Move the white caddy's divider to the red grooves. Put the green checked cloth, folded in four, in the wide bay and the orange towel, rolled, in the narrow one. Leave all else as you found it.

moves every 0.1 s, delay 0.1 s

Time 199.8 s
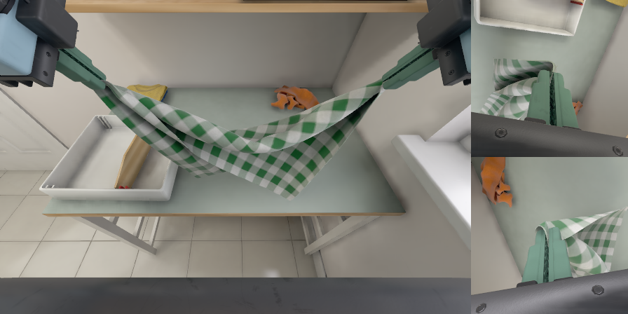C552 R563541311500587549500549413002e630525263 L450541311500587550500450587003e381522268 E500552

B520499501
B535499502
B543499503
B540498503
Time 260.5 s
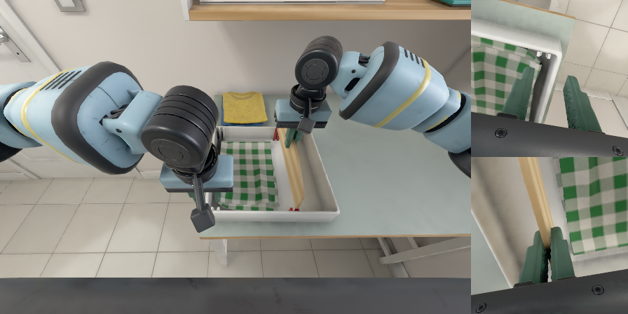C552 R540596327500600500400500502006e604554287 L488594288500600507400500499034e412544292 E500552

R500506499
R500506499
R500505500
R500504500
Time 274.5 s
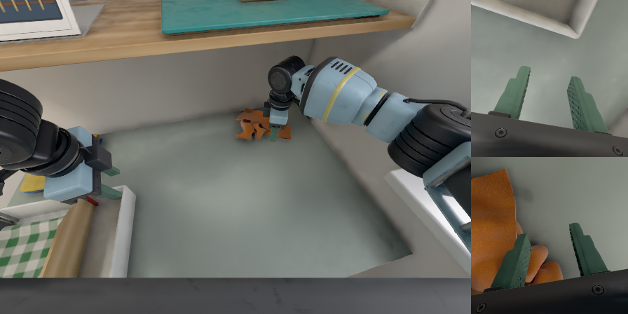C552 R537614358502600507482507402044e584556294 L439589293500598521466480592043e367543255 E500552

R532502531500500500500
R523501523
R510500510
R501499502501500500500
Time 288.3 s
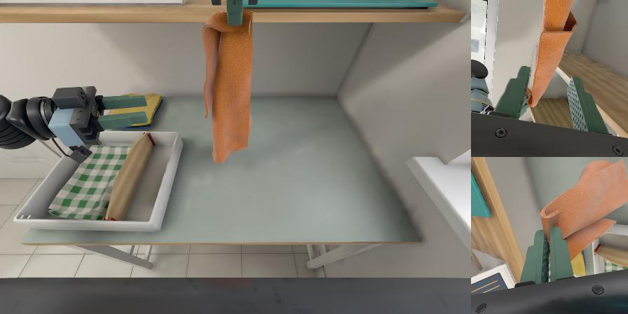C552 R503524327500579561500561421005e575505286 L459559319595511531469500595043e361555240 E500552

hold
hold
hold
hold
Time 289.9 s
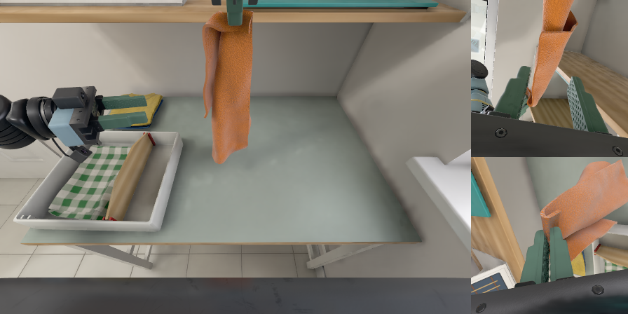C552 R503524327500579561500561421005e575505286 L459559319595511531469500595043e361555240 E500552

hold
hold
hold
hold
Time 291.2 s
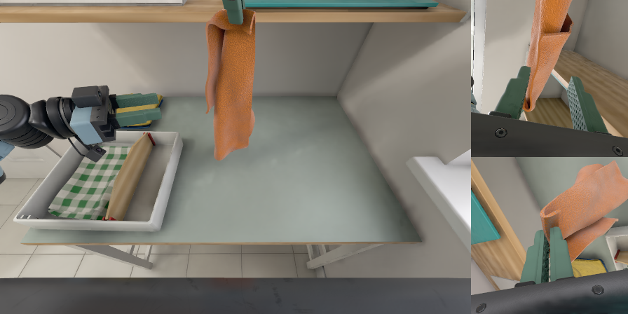C552 R504524328517581557476559423005e569500284 L465559322593510536463500593040e363558244 E500552

R501499500499512501500e489491495 L508501505500497500500e503499507
R501499500499512501500e490488492 L508501505500497500500e503498507
R502500500499513501500 L508500505500497500500e503499507
R501500500499513500500 L508501505e502497507
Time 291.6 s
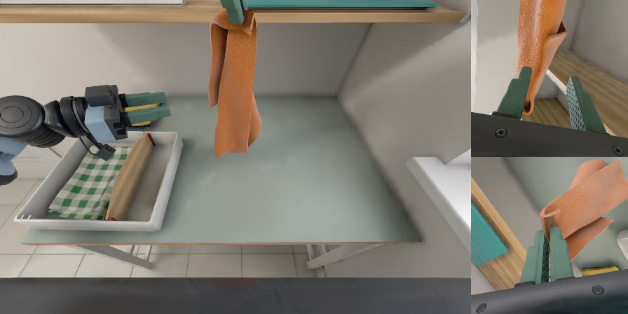C552 R504524328527582550459557429005e562497282 L469560325591510541459500591040e365559248 E500552

R501500500499512500500 L508502505500498500497e503496508
R501500500499512501500 L508501506500497500500
R501500500499513501500e487495495 L509501505500497500500
R501500500499513500500e486492492 L509501505500497500500
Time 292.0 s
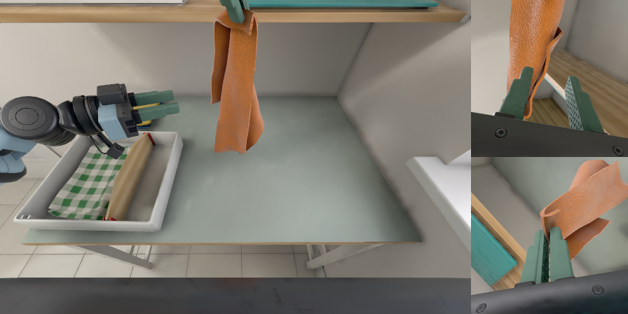C552 R505524328535583544447556436005e558497281 L472560327590510543456500590037e366557251 E500552

R501499500500513500500 L508501505500497500500
R501500500499511501500 L507501504
R500500500499507501500 L504501503500499500500
hold
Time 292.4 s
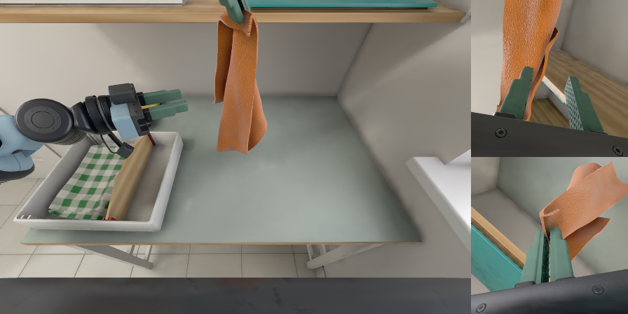C552 R505524329541584536436555445005e552496279 L475560329588510546453500588037e368554255 E500552

hold
hold
hold
hold
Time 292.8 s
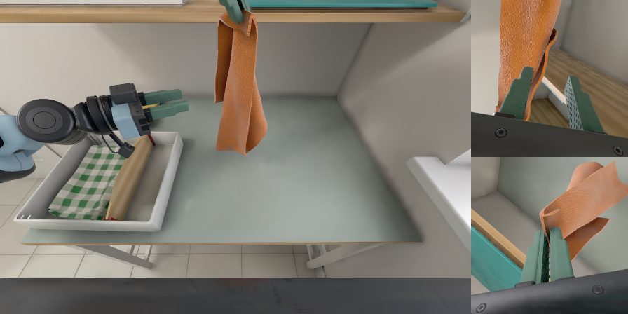C552 R505524328541584535436555446005e551496279 L475560329588510547453500588037e368554255 E500552

hold
hold
hold
hold
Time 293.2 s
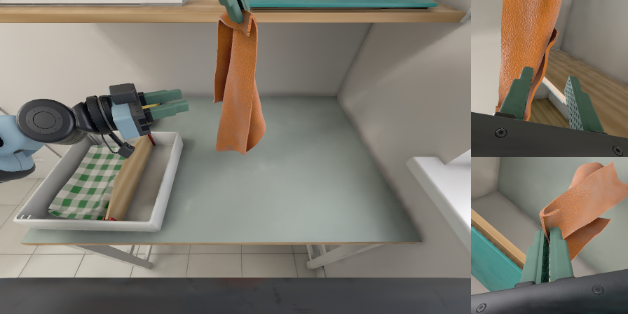C552 R505524328541584535436554446005e551496279 L475560329588510547453500588037e368554255 E500552

hold
hold
hold
hold
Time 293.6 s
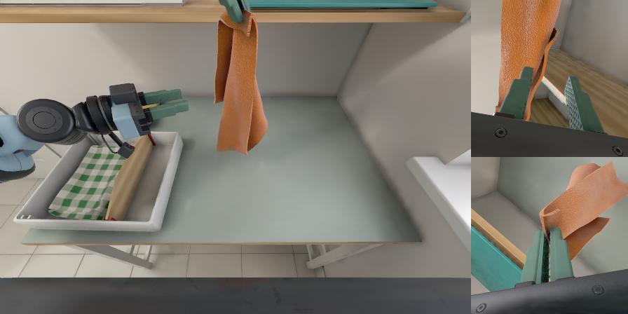C552 R505524328541584535436554446005e551496279 L475560329588510547453500588037e368554255 E500552

hold
hold
hold
hold
hold
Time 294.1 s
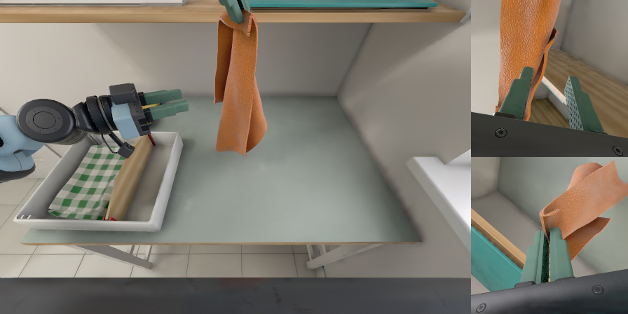C552 R505524328541584535436554446005e551496279 L475560329588510547453500588037e368554255 E500552

hold
hold
L510501506
L520502512500500500497
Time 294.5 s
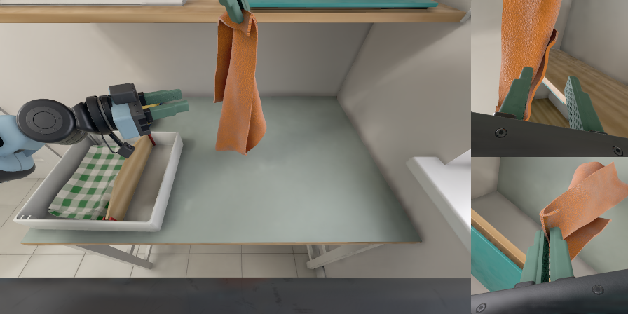C552 R505524328541584535436554446005e551496279 L475560329588510547453500588037e368554255 E500552

L524503514
L523503514
L522503514500500501500
L522503514
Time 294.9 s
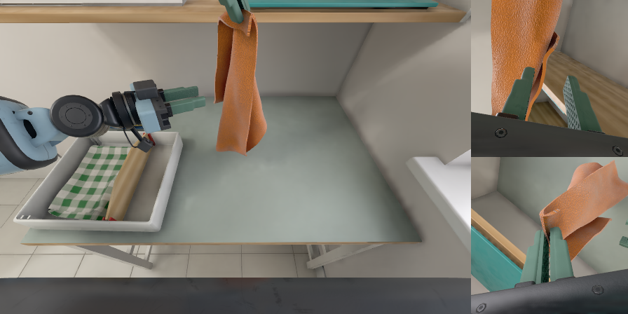C552 R505524328541584535436554446005e551496279 L485562335588510547453500588034e374551265 E500552

L522503514
L521503513
L513501508
hold
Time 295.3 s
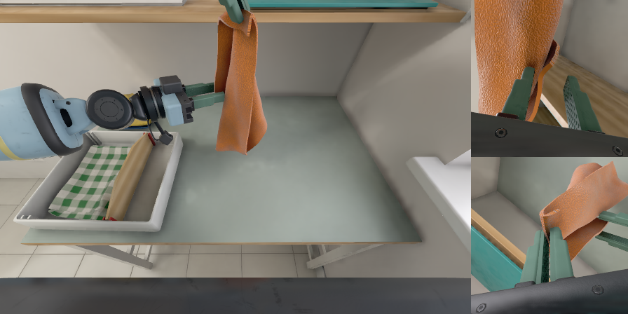C552 R505524328541584535436555446005e551496279 L495563341588510546453500588034e382548274 E500552

L499500500
hold
hold
L500500500500500500466
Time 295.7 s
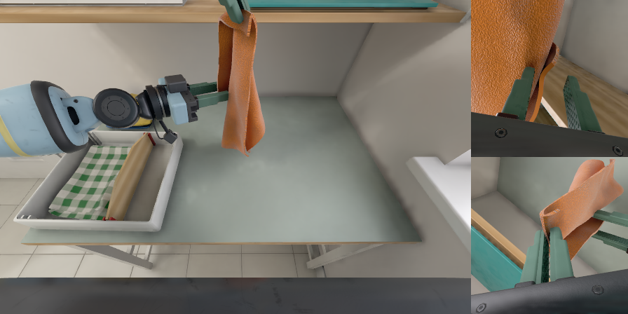C552 R505524328541584536436555446005e551496279 L496563342588510547453500588034e383547275 E500552

hold
hold
hold
hold
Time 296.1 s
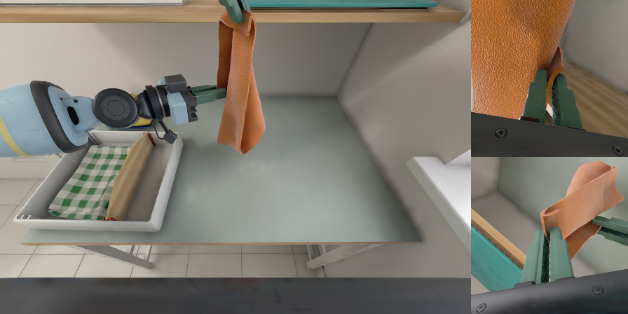C552 R505524328541584535436554446005e551496279 L496563341588510547453500588004e383547275 E500552

hold
hold
hold
hold
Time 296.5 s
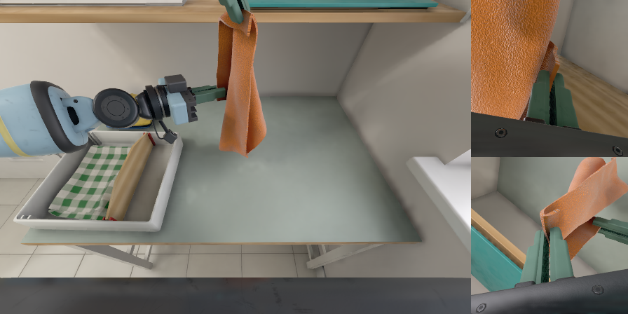C552 R505524328541584535436554446005e551496279 L496563341588510547453500588003e383547275 E500552

hold
hold
hold
hold
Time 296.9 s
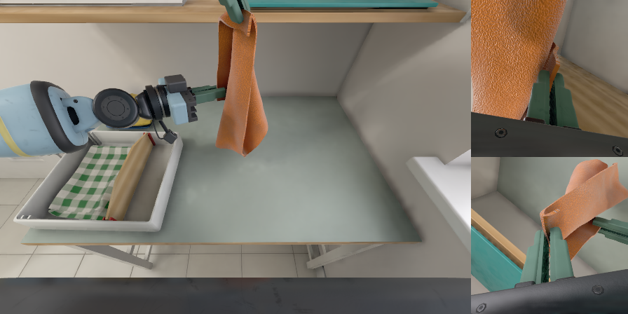C552 R505524328541584535436554446005e551496279 L496563341588510547453500588003e383547275 E500552

hold
hold
hold
hold
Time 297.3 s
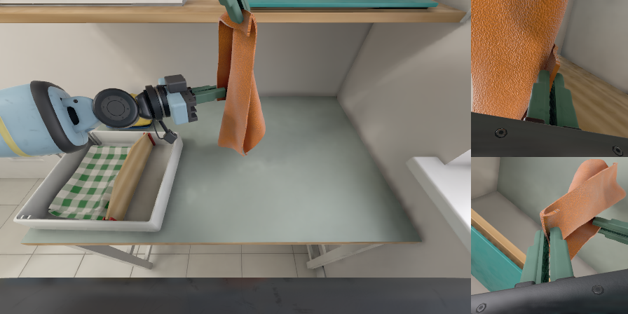C552 R505524328541584535436554446005e551496279 L496563341588510547453500588003e383547275 E500552

hold
hold
hold
hold
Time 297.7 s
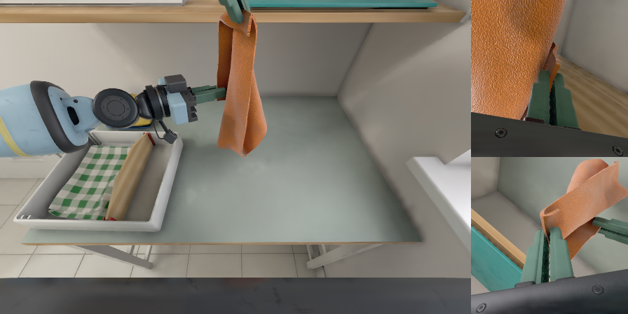C552 R505524328541584535436554446005e551496279 L496563341588510547453500588003e383547275 E500552

hold
hold
hold
hold
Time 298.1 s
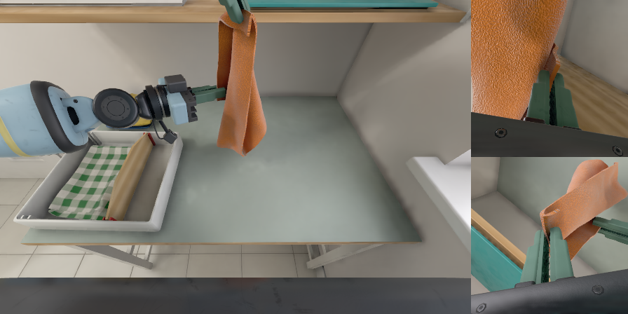C552 R505524328541584535436554446005e551496279 L496563341588510547453500588003e383547275 E500552

hold
hold
hold
hold
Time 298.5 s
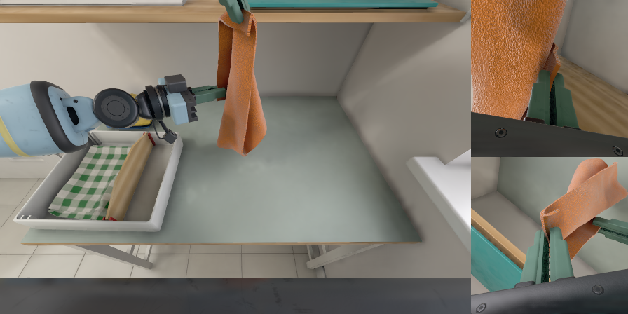C552 R505524328541584535436554446005e551496279 L496563341588510547453500588003e383547275 E500552

hold
hold
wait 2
L499498498496506507500
L498496496491512514500e502488502
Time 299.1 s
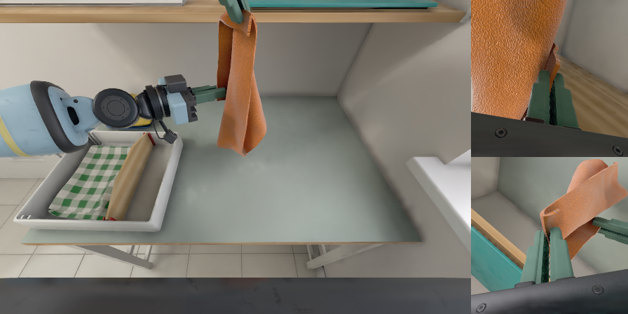C552 R505524328541584535436554446005e551496279 L496563341588512545454500589003e383547275 E500552

L497495495490515516500e507484506
L497495493490515516500e511483509
R501501500 L496494493490515516500
R502501499500498500500 L495494492491513517500
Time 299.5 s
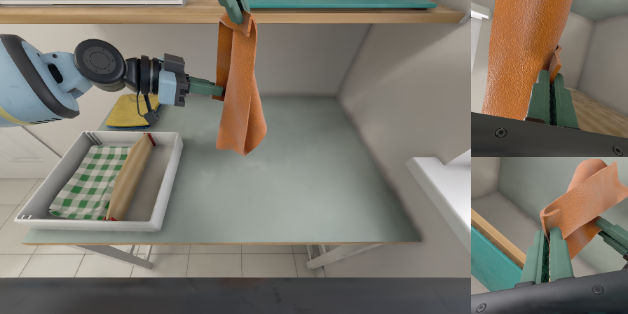C552 R505524329541584536436555446005e551496280 L494561339589542519476506597003e387540278 E500552

R506503497500493500500 L494492489497509520500
R511506494499488500500 L493489485503504522500
R515508491499484501500e537498501 L492487483507500523500e505454492
R517509490499482501500 L490486482510499524500
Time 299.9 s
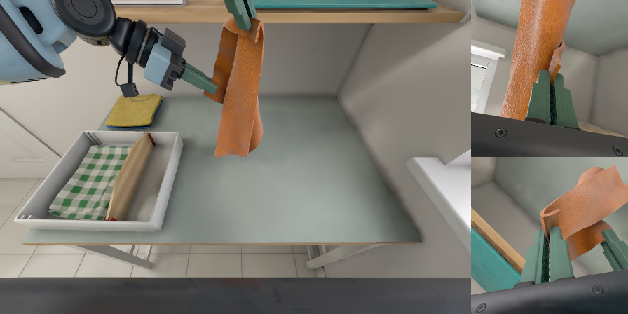C552 R509527326535584541446554436005e563495280 L491556333573567514482499598003e391524278 E500552

R517510489499481501500 L489484482512499524500
R516510490498480501500 L489484482512498524500
R517510490498480500500 L489484483511498524500e512466490
R517510490499481500500 L489484483511498524500e513475494
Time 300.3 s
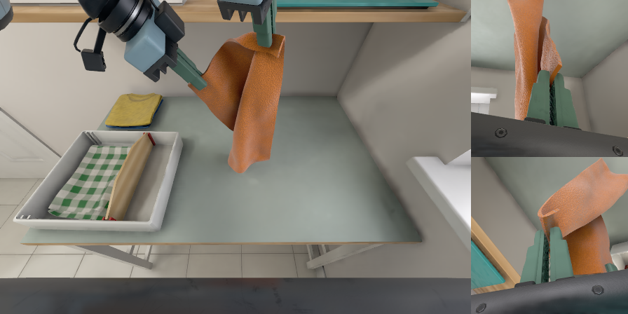C552 R516530322522585548464553423004e576497281 L486550326548583527484478596003e393510273 E500552

R516510489499481500500 L489483483511498524500e514482498
R516510489498480500500 L489482482511498524500e517485501
R516510489498480501500 L489481482511498524500e518485502
R515509490498482501500 L490482483510498522500e519487503
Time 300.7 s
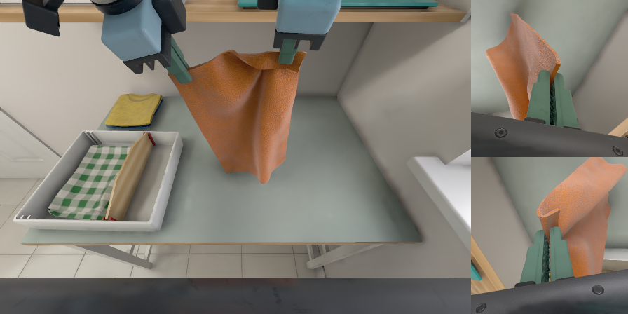C552 R523535317507586551489551415004e592501279 L481542318516589543493457590003e399501272 E500552

R510506494499489500500 L494489490506499514500e513493502
R503502498 L498497497502500505500e505498501
hold
hold
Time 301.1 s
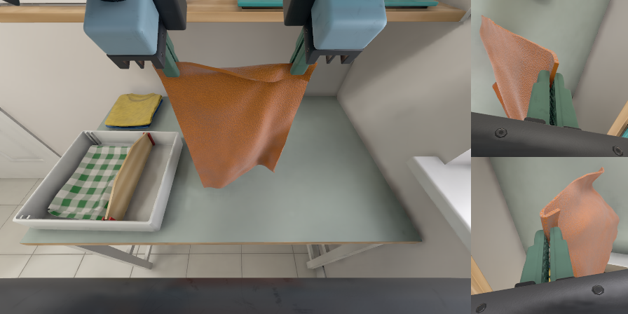C552 R526537315500586550500550414005e601505278 L479537315500586550500450586003e404497272 E500552

hold
hold
R501500500 L501500499
hold
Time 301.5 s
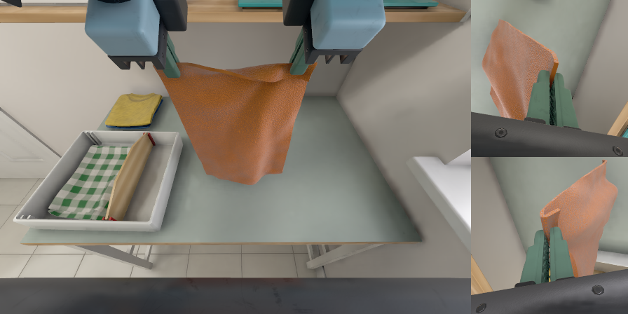C552 R526537315500586550500550414005e601505278 L479538315500587550500450587003e404497272 E500552

L501500500
hold
hold
hold
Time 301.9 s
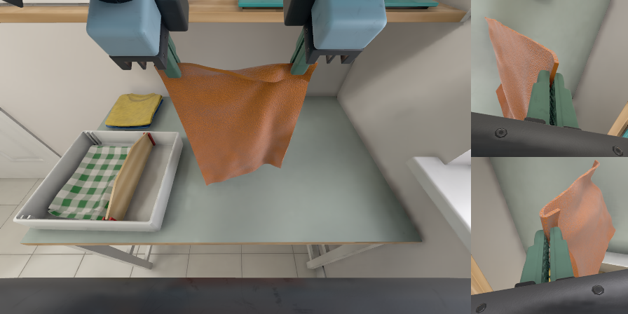C552 R527537315500586550500550414005e601505277 L479538315500587550500450587003e404497272 E500552

hold
B495500500
B482500500
R500499497 B467500500
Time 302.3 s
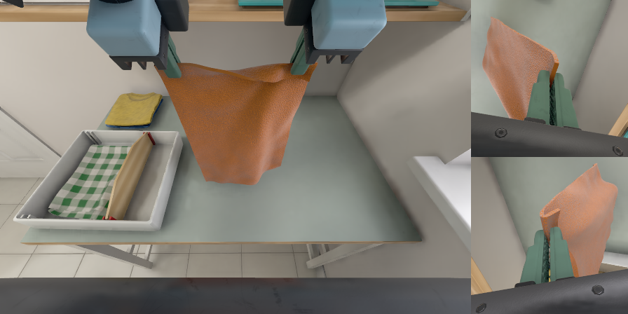C552 R527537315500587550500550413005e601505277 L479538314500587550500450587003e404497272 E500552

B455500500
B446501499
B442501499
B442500500
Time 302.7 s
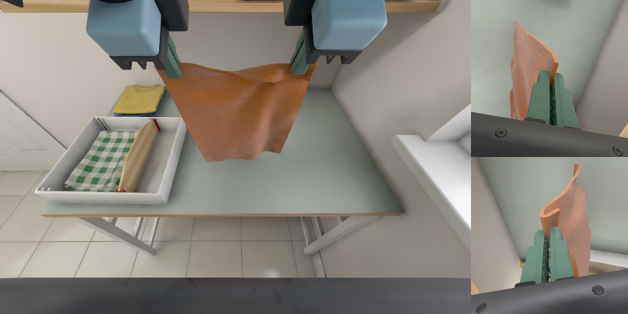C552 R527537315500586550500550414004e601505278 L479538315500587550500450587003e404497272 E500552

B447500500
B454500500
B466500500
B479500500
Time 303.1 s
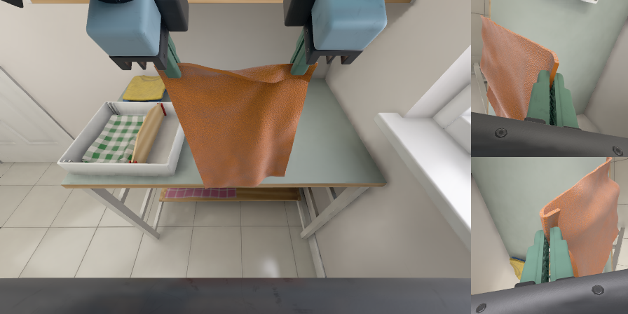C552 R527537315500586551500551414004e601505280 L479538315500586550500450586003e404497275 E500552

hold
hold
B500500500
hold
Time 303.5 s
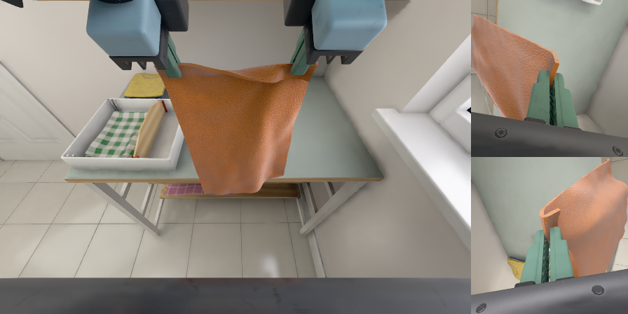C552 R527537314500587550500550413004e602505277 L479538315500587550500450587003e404497272 E500552

R500500497 L500500497
R500517498 L500517498e498515510
R501540502 L499540502e496527517
R500552504 L499552503e496526515
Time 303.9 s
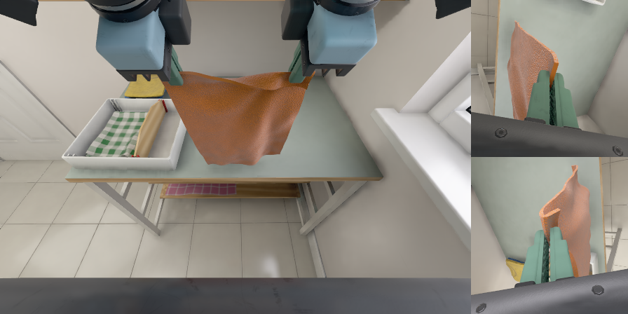C552 R527542315500586550500550414004e602507278 L479543315500586550500450586003e404499275 E500552

R500553502499500500500 L500553501499500500500e498521512
R501552500498500500500 L500552502498501501500
R501551502497501501500 L499551506498502501500
R500551506496502501500 L500551510496503501500
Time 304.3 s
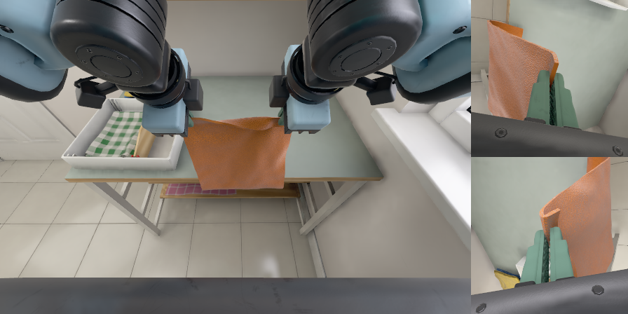C552 R527566315500588548499548412005e604517283 L479567316500588548501452588003e403510281 E500552

R500550508495503501500e498525508 L500550514495504502500e503525512
R500547512495504502500e498523507 L500546520495504502500e506523511
R501542518494504502500 L500542525494504502500e507524511
R501538525494503502500 L500538531494503501500e507524510
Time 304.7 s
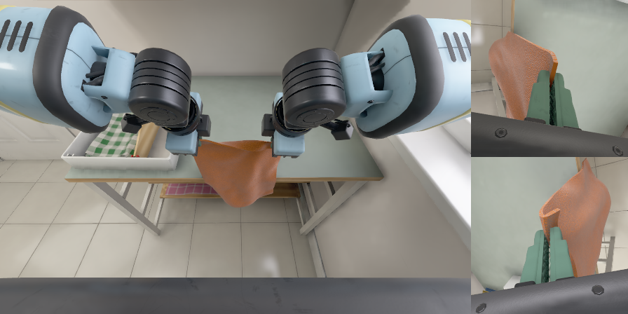C552 R527587320500591541493541409005e603529286 L479588323500591541507459591003e405522286 E500552

R500535530494503502500 L499535537494503501500e510522510
R500532534494503501500e496511504 L500532540494503501500e514521510
R500530537494502501500e485519508 L500529541494503501500e517521510
R500529539495502501500e482524509 L500528542495502500500e521521510
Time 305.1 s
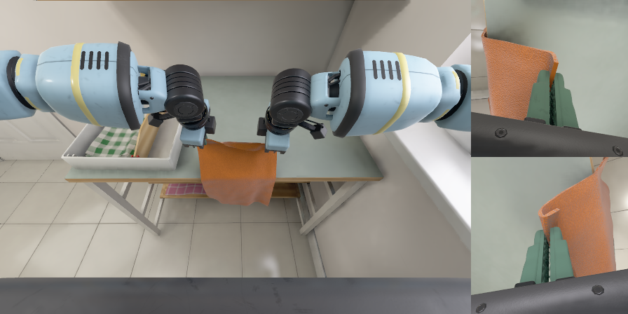C552 R527602334500595532488532406004e599537289 L479603339500595532512468594003e410532291 E500552

R500528541495501500500e478521509 L500527544496501500500
R500525543496500500500e475517508 L500525544496500500500
R500524542497500500500e471517508 L500524542496500500500
R500516529498500500500 L500516530
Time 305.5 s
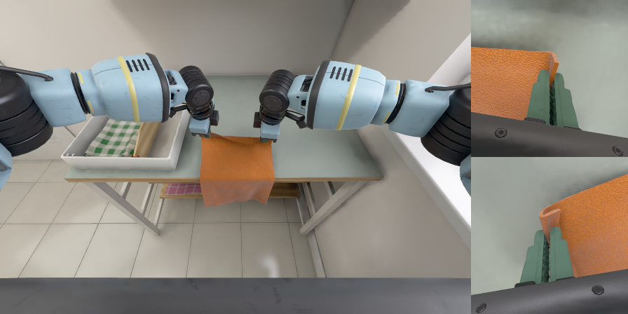C552 R527614352500597525487525404004e590547293 L479615358500597525513475596003e421542295 E500552

R500506512 L500507512
hold
hold
hold
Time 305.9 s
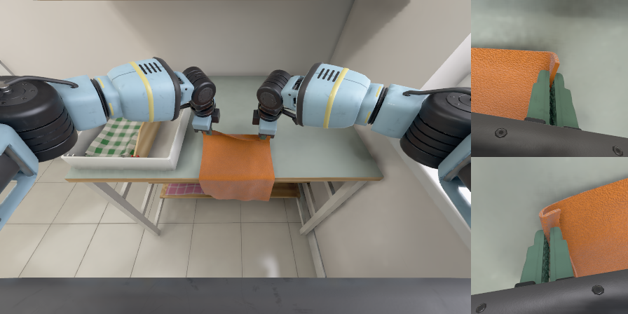C552 R527617357500597524487524404004e584550295 L479618363500597525513476596003e427546296 E500552

L500500501499500500500
R499500500
hold
R499500500
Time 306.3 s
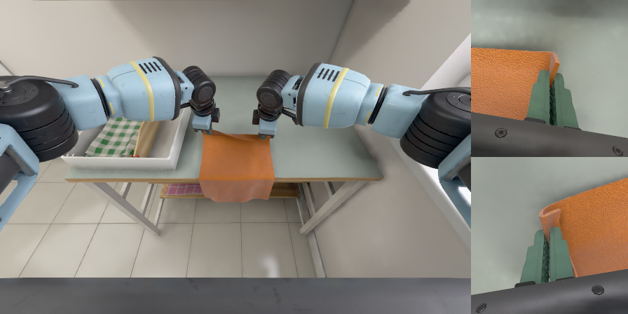C552 R527617357500597524487524404004e584550294 L479618363500597524513476596003e427546296 E500552

hold
hold
hold
hold
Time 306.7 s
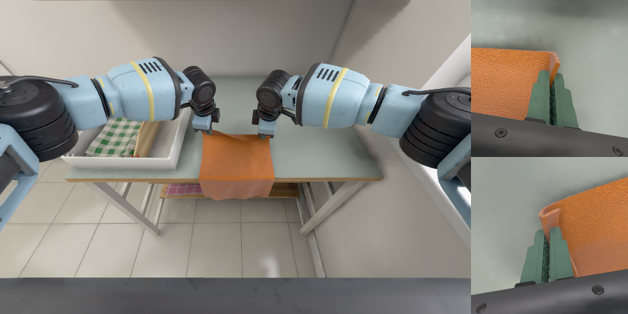C552 R527617357500597524487524404004e584550294 L479618363500597524513476596003e428546296 E500552

B507500500
B521500501
B535500501
R500503505499501501500 B547500502
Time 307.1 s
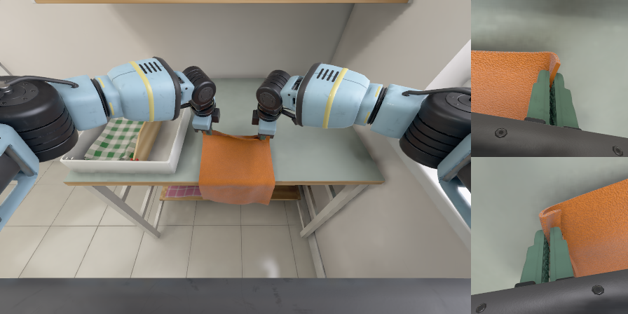C552 R527617358500597525487524404004e584550294 L479617364500597525513476596003e428547296 E500552

B555500502
B559500502
B559500502
B556500502
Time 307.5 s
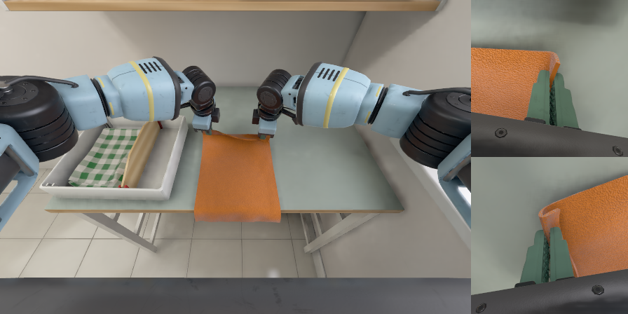C552 R527617357499597524486524404005e584550291 L479618363500597524513476596003e428546293 E500552

B548499502
B538499502
B526500501
B512500500
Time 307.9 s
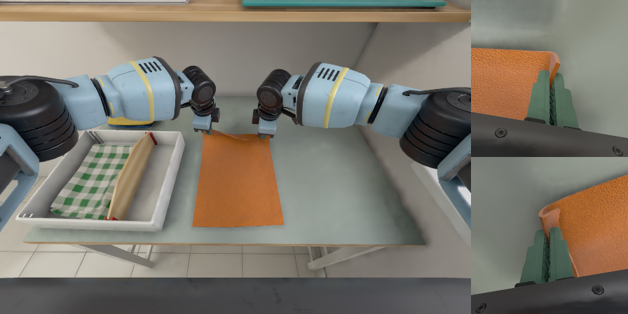C552 R526617357499597524486523404005e584550292 L479618363500597524513477596003e427546294 E500552

hold
hold
hold
hold
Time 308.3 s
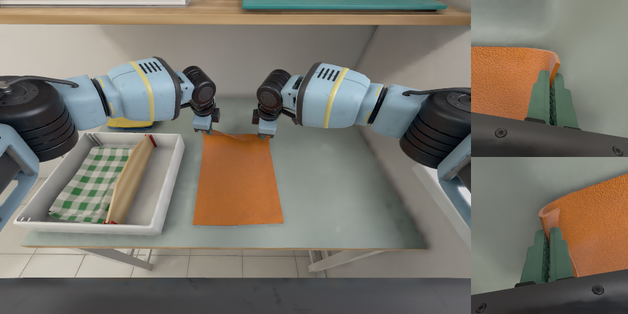C552 R527617357500597524486524404004e584550295 L479618364500597524513476596003e427546297 E500552

hold
hold
hold
R501500492496496499500 L501500485496496499500
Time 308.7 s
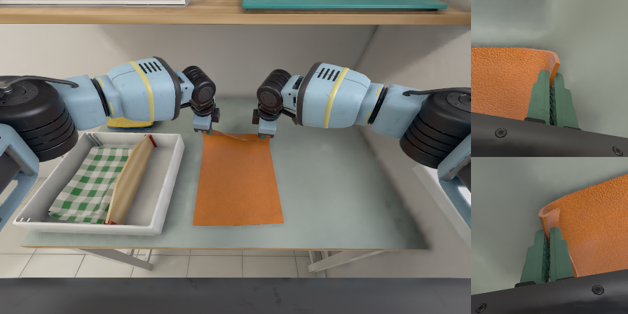C552 R527617357500597524486524404004e584550294 L479618363500597524513476596003e427546296 E500552

R502500485493491499500 L502500471493491499500
R503499482492490499500 L503499466491490499500
R503500482491490499500 L504499466491490499500
R503502487491491499500 L503501472492492499500e494497499
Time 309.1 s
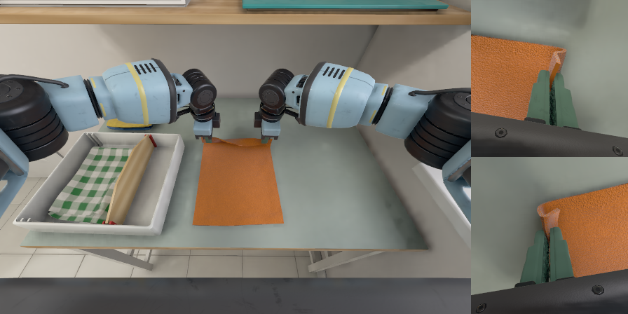C552 R528617351499599514498514401004e586550294 L480618352499599514501486599003e424546296 E500552

R502505492492493499500 L502504481492494499500e498498499
R501509500494496499500 L501509494493496499500
R500513506496499499500 L501513505495498499500
R500516508496500499500 L500516509496500499500
